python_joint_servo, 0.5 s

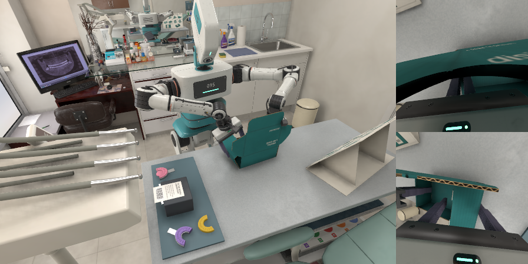R joints 112 31 -112 102 117 -56 65, 452 -25 73, 2 39 -92, -5 -92 -39, 93. L joints 100 39 -101 100 -83 83 -123, 466 170 25, 0 -1 -100, -6 -100 1, 9. Torso joints 300. Base. Camera 1100 -512 742, -75 33 -58, 43 90 -4
right.servo_j([1.961, 0.538, -1.949, 1.783, 2.035, -0.976, 1.132])
right.gripper.move(0.093)
left.servo_j([1.739, 0.685, -1.762, 1.751, -1.454, 1.455, -2.155])
left.gripper.move(0.009)
torso.move(0.300)
base.move(0.000, 0.000, 0.000)

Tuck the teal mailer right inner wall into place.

right.servo_j([1.841, 0.758, -1.878, 1.857, 2.111, -0.832, 0.935])
right.gripper.move(0.053)
left.servo_j([1.731, 0.683, -1.772, 1.752, -1.466, 1.451, -2.152])
left.gripper.move(0.006)
